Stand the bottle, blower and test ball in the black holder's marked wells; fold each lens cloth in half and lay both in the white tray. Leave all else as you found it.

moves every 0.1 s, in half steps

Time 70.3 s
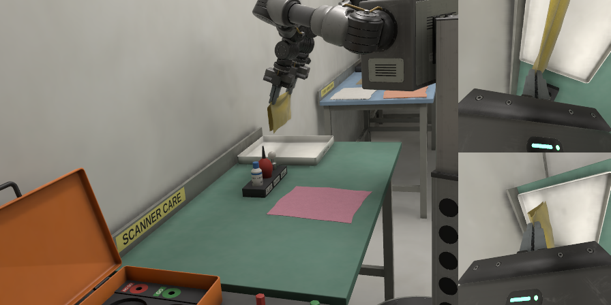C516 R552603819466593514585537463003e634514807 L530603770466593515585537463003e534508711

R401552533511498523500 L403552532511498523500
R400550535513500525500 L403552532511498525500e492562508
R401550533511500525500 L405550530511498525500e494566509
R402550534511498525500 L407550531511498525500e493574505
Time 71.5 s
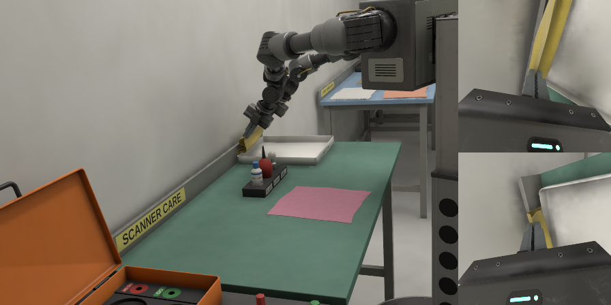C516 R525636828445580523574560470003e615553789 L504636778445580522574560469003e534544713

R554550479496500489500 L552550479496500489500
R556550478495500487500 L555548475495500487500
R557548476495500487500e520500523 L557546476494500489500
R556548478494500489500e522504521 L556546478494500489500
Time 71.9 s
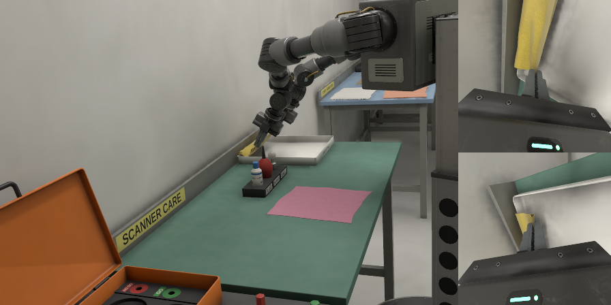C516 R535646823452585520579552468003e620554795 L515646774451585520579553468003e534549713

R556546478494500489500e528510521 L556548478494500489500
R554544479494500489500e525516518 L554544479495500487500
R549538480496500489500e519516514 L547538480496500489500
R543532483496500489500e514508509 L541532480496500489500
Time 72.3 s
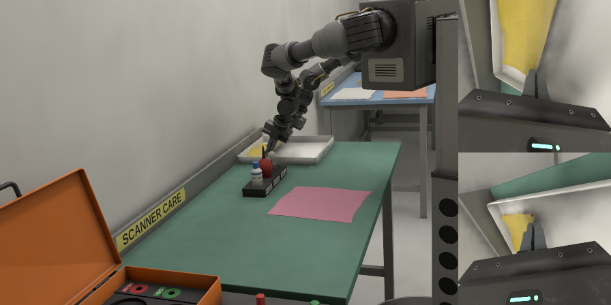C516 R545654819458589518582546466003e625556798 L525654770458589517582546466003e536554713

R532522486498500491500 L530522486
R518512492497500493500 L518514492497500493500
R509506496 L509506496
hold
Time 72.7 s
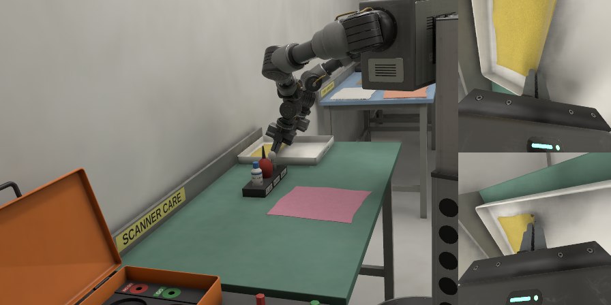C516 R549656818461591516584542466003e626557799 L528656768461591516584542465003e536556712

hold
hold
R500498500500500500522 L500500498500500500521
hold
hold
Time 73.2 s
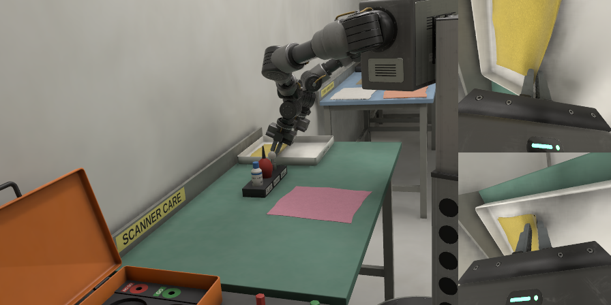C516 R549656818461591516584542466021e626557799 L528656768461591516584542465014e536556712

hold
hold
hold
L502498500
R505492497 L504492499
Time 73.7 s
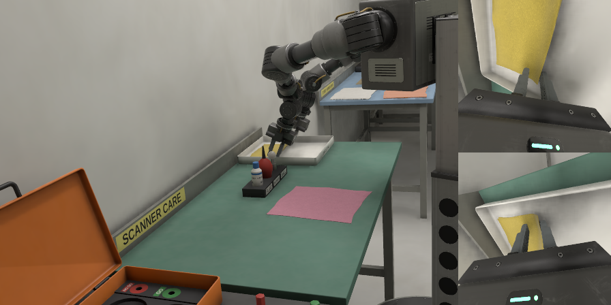C516 R549656818461591516584542466025e626557799 L528656768461591516584542465024e536556712

R509482496500500500511 L507482497500500500511
R514466493 L512466492e491470502
R519454486498502500524 L517454489498502500529
R523446470495508497500 L514446483495508497500
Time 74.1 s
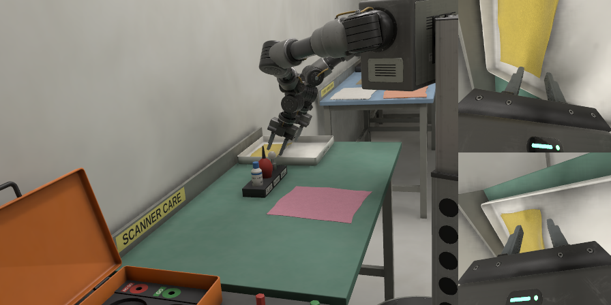C516 R552650816462591516584542464052e629552803 L531650767462591516584541464050e534551712

R527448453491514494500 L506446473491514494500
R526450430486522491500 L494450462488522491500
R524454417484528488500 L485454456484528490500
R525454407483532486500e483468492 L478456452482532488500
